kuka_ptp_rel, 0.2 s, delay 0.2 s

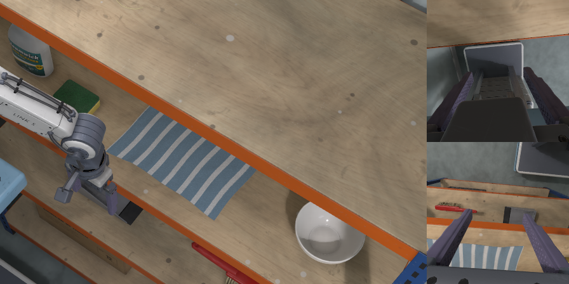R joints 67 -3 129 0 54 -67, 387 -440 1119, 0 0 -100, 0 100 0, 80. L joints -57 9 135 0 36 57, 436 -57 1033, 0 0 -100, 0 -100 0, 80. Torso joints 773. Camera -61 -917 2434, 46 23 -86, 55 -84 7

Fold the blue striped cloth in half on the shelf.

L: PTP_REL {A1 -0.01, A2 -0.06, A3 -0.02, A4 0.00, A5 0.08, A6 0.01}
SET_torso({t1 -17.8})
